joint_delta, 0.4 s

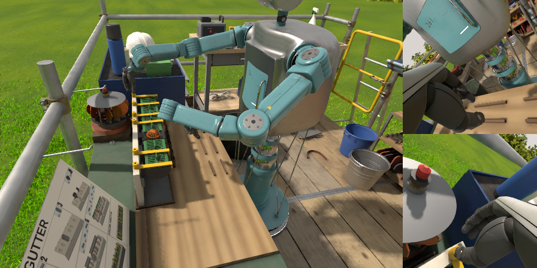R joints 80 16 -65 52 28 -96 90, 664 -259 957, 1 0 -100, 48 -88 1, 24, tips 16 28 124, 24 67 125, 7 67 125. L joints 63 26 -61 74 110 -104 -98, 400 116 907, -22 -15 -96, 80 54 -27, 11, tips 15 -29 124, 15 -65 125, 6 -44 74. Torso joints 314. Base. Camera 623 888 1456, -23 -79 -57, -97 26 4

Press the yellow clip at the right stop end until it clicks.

R486492495476494522502501t499499500i500500500m500501500 L503495499490500497498499t500500500i500500500m500500500 T499 B500500500
